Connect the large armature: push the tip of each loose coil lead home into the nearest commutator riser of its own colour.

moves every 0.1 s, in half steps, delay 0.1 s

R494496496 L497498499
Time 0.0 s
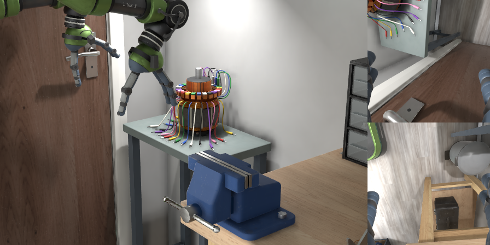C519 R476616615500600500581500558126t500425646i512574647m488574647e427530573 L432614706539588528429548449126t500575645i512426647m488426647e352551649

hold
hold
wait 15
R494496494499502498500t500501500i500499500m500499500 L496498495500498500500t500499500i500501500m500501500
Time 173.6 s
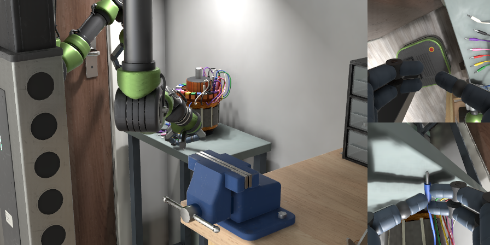C519 R499669689494575566400492500001t500490629i512510631m488506631e475605569 L455621716481598496597519513014t500516630i512486631m488486631e402604657

hold
hold
hold
R499496498
R499492498
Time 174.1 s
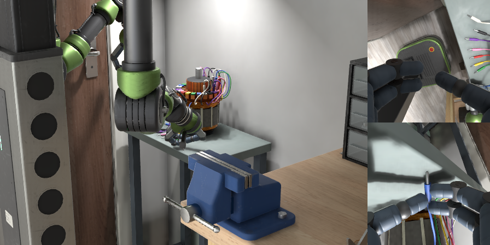C519 R499669689494575566400492500000t500490629i512510631m488506631e475605569 L455621716481598496597519513014t500516630i512486631m488486631e402604657

R499488498
R500484500i500497498
hold
hold
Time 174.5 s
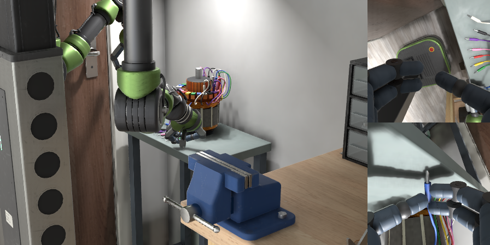C519 R499667689494575566400492500000t500491629i512509631m488506631e475605568 L455621716481598496597519513014t500516630i512486631m488486631e402604657

hold
R497498499i500498499m500498499
Rt500502499m500497500
Ri500498499m500497499
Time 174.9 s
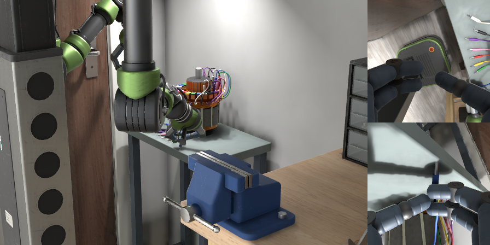C519 R499666689494575566400492500000t500493628i512507629m488503629e475605568 L455621716481598496597519513014t500516630i512486631m488486631e402604657

Rt500503499i500498500m500497499
Rt500504498i500498499m500497498
Ri500497499
Rt500501500i500500501m500499500
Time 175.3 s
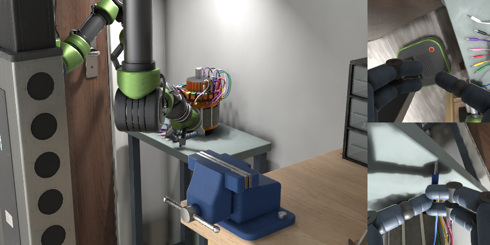C519 R498666689494575566400492500000t500495627i512505629m488503629e475605568 L455621716481598496597519513014t500516630i512486631m488486631e402604657

Rt500499501i500501501m500500501
Ri500501501
hold
Rm500499499
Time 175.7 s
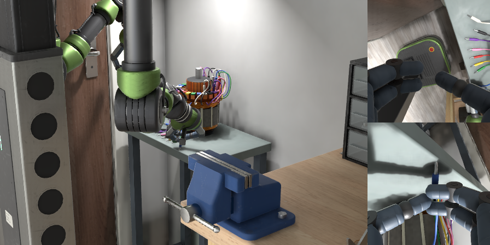C519 R498666689494575566400492500000t500494629i512506630m488503631e475605568 L455621716481598496597519513014t500516630i512486631m488486631e402604657

Rt500501500
hold
hold
R500490489500502500500
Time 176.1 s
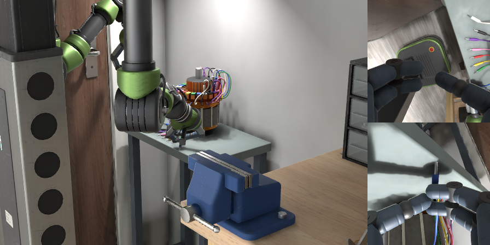C519 R498666689494575566400492500000t500494629i512506630m488503630e475605568 L455621716481598496597519513014t500516630i512486631m488486631e402604657

R498482482500504500500t500498500i500502501m500502500
R493484479500514500500t500493500i500506501m500508500
R485492482499524498500t500490501i500509501m500511501
R482498485499532498500i500508500m500510500
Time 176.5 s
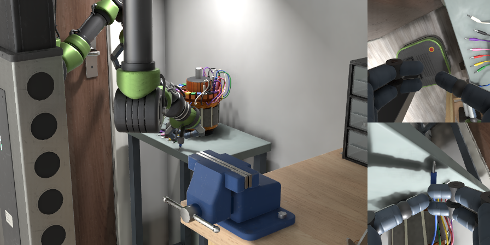C519 R498664687496575566400492503000t500492629i512508630m488505630e475604566 L455621716481598496597519513014t500516630i512486631m488486631e402604657

R483498487499532498500i500505500
R487498492499524498500t500498500m500503500
R492498496
hold
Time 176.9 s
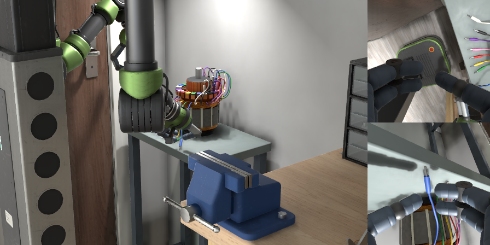C519 R496664685509575565403493521014t500484630i512515631m488515630e476605567 L455621716481598496597519513014t500516630i512486631m488486631e402604657

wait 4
R499500498
R499502498
hold
hold
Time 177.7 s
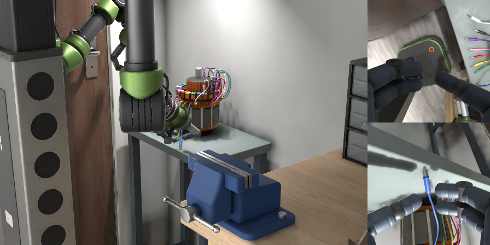C519 R496664684510575565403494522015t500483630i512515631m488515631e476605568 L455621716481598496597519513014t500516630i512486631m488486631e402604657

hold
R501508508504498499500t500501500
R503516516506496500500t500503498i500498499m500498499
R504518518t500501500i500499500m500499500
R503514514504498499500t500503498i500497499m500497499
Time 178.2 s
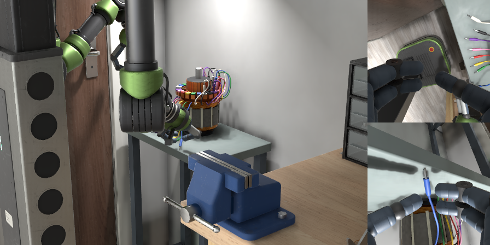C519 R496665685510575566403494521014t500484630i512515631m488515631e476605568 L455621716481598496597519513014t500516630i512486631m488486631e402604657

R501508508t500500501i500500501m500500501
R499506504
Rm500501500
hold
